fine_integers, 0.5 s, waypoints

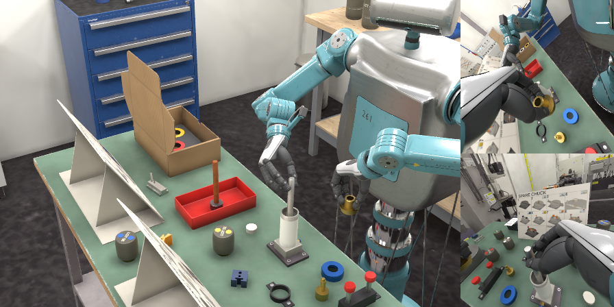R 450 32 221, -8 79 -61, 100 7 -3, 9, tips 16 32 125, 22 56 127, 5 55 125. L 386 188 249, -1 1 -100, -10 100 1, 18, tips 15 -28 124, 21 -62 125, 5 -61 125. Base. Camera 1166 971 1049, -43 -73 -53, -86 51 -1
44970,3163,22106,-16115,-16975,-7592,880,1578,3153,12481,2205,5585,12674,451,5481,12535,38580,18823,24868,1521,-31327,-128,1829,1531,-2783,12423,2146,-6153,12543,474,-6072,12508,0,0,0

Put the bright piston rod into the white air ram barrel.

44973,3253,18277,-16016,-16903,-7724,0,2054,4907,11883,2020,4039,12061,413,5101,12359,38539,18786,24907,1310,-31366,-114,433,1645,-3983,12126,2072,-5256,12231,476,-5761,12399,-1,-43,-1
